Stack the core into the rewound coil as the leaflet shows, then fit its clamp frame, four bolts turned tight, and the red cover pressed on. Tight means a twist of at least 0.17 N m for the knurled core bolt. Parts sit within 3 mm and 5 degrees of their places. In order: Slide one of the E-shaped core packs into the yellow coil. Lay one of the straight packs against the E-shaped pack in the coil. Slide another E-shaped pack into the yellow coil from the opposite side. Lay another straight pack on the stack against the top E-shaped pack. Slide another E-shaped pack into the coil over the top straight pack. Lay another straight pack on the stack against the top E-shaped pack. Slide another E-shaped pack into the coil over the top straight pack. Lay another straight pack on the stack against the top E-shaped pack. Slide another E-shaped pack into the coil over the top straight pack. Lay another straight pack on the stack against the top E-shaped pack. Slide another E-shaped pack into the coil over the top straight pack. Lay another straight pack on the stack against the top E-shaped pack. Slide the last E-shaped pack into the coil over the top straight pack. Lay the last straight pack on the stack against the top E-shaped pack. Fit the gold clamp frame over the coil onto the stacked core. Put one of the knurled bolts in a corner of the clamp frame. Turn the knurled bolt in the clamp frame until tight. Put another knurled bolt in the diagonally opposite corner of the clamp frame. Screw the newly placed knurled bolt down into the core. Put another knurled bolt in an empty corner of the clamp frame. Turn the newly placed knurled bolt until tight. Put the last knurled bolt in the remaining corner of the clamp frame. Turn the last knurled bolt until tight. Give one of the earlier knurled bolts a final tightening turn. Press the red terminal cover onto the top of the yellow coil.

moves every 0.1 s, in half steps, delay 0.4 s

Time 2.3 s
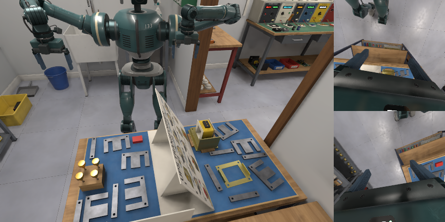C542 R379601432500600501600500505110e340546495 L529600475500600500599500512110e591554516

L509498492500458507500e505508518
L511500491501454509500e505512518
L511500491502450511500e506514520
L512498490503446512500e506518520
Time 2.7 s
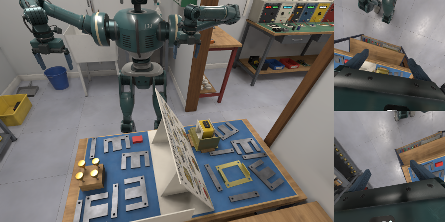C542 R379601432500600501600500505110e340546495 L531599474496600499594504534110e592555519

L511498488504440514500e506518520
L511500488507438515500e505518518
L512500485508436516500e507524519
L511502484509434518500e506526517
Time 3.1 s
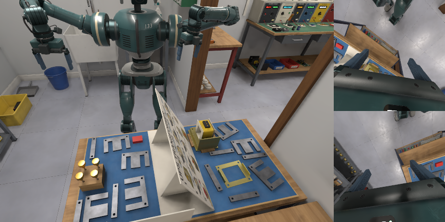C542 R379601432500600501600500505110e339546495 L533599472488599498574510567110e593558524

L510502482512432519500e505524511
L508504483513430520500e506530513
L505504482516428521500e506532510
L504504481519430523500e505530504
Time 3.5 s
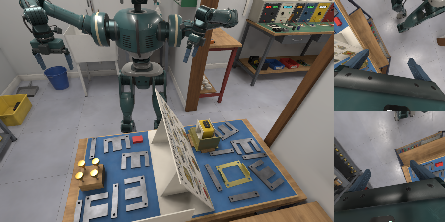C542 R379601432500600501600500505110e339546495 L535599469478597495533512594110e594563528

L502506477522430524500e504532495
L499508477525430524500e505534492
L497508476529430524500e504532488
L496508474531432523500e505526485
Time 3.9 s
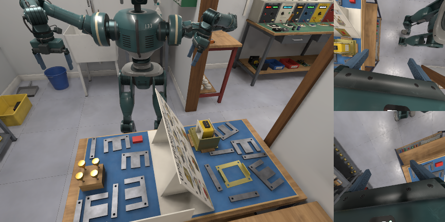C542 R379601432500600501600500505110e340546495 L537600464464593492474499596110e596570529

L493510474533434522500e504524481
L489508471535434521500
L489508471539436520500
L487510473540440517500e500518474
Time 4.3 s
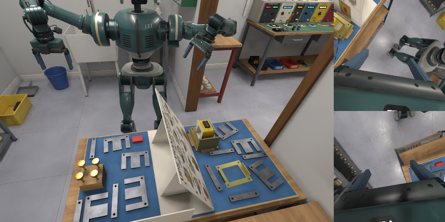C542 R379601432500600501600500505110e339546495 L536602460454588490436475573110e597577527

Re500494500 L487510473540442515500e500506474
Re501496502 L486510474539442513500e498500475
Re502500503 L485508469544438513500e498500471
L486508471544440510500e497498466
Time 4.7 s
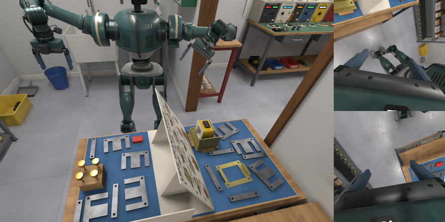C542 R379600432500600501600500505110e339546495 L534604453446584491417450526110e597581522

Re499506498 L490508473542444506500e496492472
L491510475540446503500e496490474
L494506475537448502500e494486475
Re501496502 L495508477536450501500e496480479
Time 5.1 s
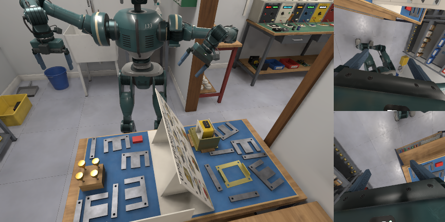C542 R379601432500600501600500505110e340546496 L531606447443582492422443475110e596581515

L499508477535448499500e494478480
L503506479531450497500e495478484
L506506480528452496500e495478484
L510504482527454497500e495478489
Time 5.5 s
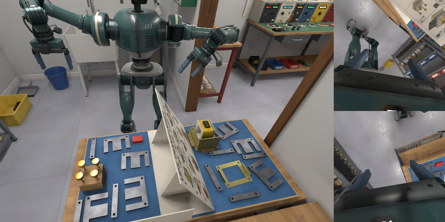C542 R379601432500600501600500505110e340546496 L529608441445583494445458428110e595578510

L511504484526456496500e496474493
L512504485523458495500e494474490
L512502485518460495500e495480492
L515502486517462496500e496480498
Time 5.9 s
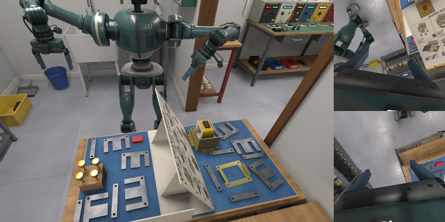C542 R379600432500600501600500505110e340546496 L531609438449586493470475408110e594573507

L517500489515466498500e495482496
L515500490512470497500e496484498
L513500491510474496500e496480500
L512500492508478497500
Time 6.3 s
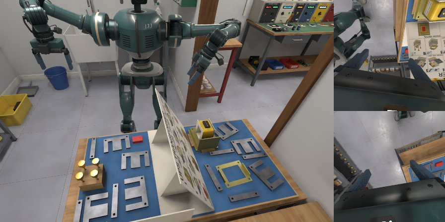C542 R379601432500600501600500505110e340546496 L533609434454589491500490401110e593568505

L510498496508482497500
L508500497506488498500
L505500497503492498500
hold
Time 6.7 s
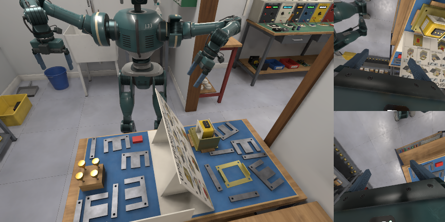C542 R379601432500600501600500505110e340546496 L537609432459590489521498402110e593565505

L502500499500498500500
hold
hold
hold
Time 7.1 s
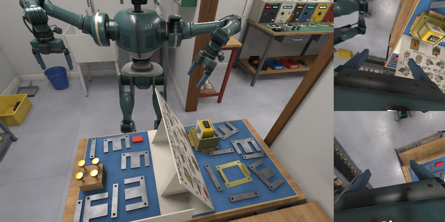C542 R379601432500600501600500505110e340546496 L538609432460591490527500404110e592564505

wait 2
R501498497497500499500
R501494497494500499500
R501492494493500497500
R501492494491500496500e498498511
R502490492488502496500e496496517
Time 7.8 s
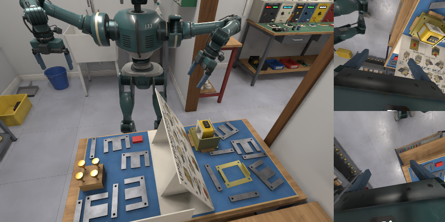C542 R379601432500600501600500505110e340546496 L538609432460591489527500404110e592564505

R504486491485502495500e497496518
R502482489484500494500e497496521 Le498494501
R504480488482500495500e496496524
R504476488481500493500e494498525
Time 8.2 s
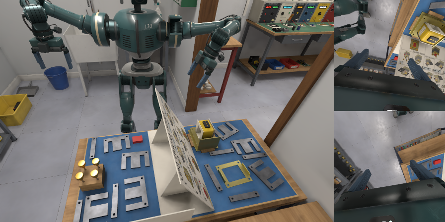C542 R379599431502600495600499505110e339546498 L538609432460591489527500404110e592564505

R506474487479500492500e494500528
R506472487477500491500e493500530
R508468486475500490500e493502533
R508464486472500489500e492504536
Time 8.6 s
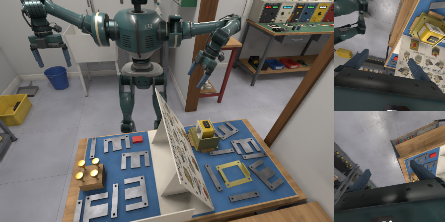C542 R380594428507598480600494505110e338545503 L538609432460591489527500404110e592564505

R510462486471500488500e492508536
R510456486470498486500e492510536
R511452488468496487500e492512536
R514448489465496487500e491514539
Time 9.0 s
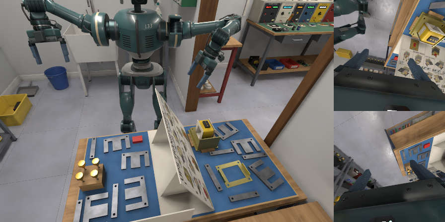C542 R381589425513593465599489506110e337546510 L538609432460591489527500404110e592564505

R513448487463496486500e490520537
R503452475455496489500e487532532
R489470457448492497500e482544521
R484492446446490508500
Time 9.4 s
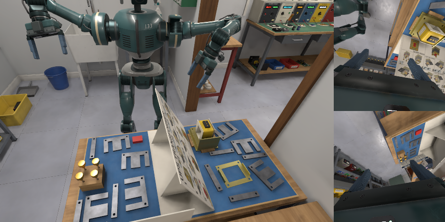C542 R384579422522580445598481512110e335548518 L538609432460591489527500404110e592564505

R491506444449488516500
R503508453451482520500
R514500463448478519500e486554485
R522484472444478519500e488554484
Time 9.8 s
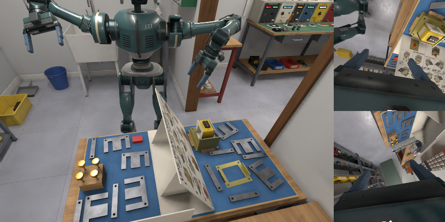C542 R384571415529555422596483523110e331557522 L538609432460591489527500404110e592564505

R525460479437478521500e490548488
R524436489433476521500e492542488
R526422500431476522500
R532426513432474524500
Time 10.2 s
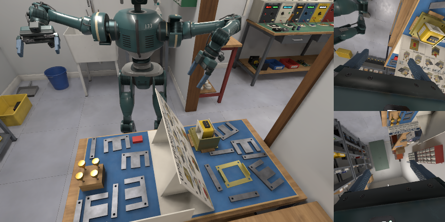C542 R386571406536526410592508539110e328568519 L538609432460591489527500404110e592564505

R545440526434472530500e498528475
R556456536437470535500e500528469
R565476542441466538500
R571496547444464543500
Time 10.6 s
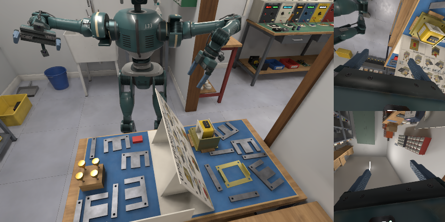C542 R392558404551489415580543542110e327576516 L538609432460591489527500404110e592563505

R571518552449464547500e504514462
R569538553454462551500e505498466 Le498494501
R563556550456462554500e506490465 Le498498501
R559578552455458564500e510490460
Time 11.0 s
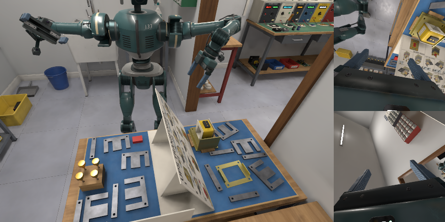C542 R407550414578472444549582528110e328581509 L538609432460591489527500404110e592564505

R552600552456454576500e511484458
R527600539464462570500e511478465 Le500498500
R504598526473468565500e509480473
R485594517478472566500e511476472
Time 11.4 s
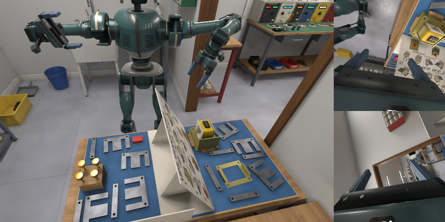C542 R417557422594485468519597512110e329581502 L538609432460591489527500404110e592563505

R469592508483476566500e509472477
R454584503486480564500e508472483
R441574500489482564500e509470485
R433560495489486561500e510466486
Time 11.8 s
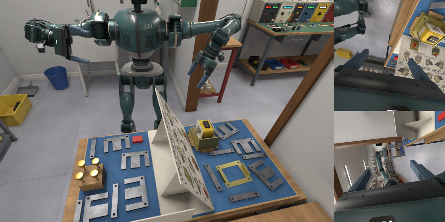C542 R421581430592538496462591481110e331576495 L538609432460591489527500404110e592563505

R431546496492488558500e510468489
R431532499496490553500e507472493
R435522501497494547500e507476496
R437512502496494543500e506474501
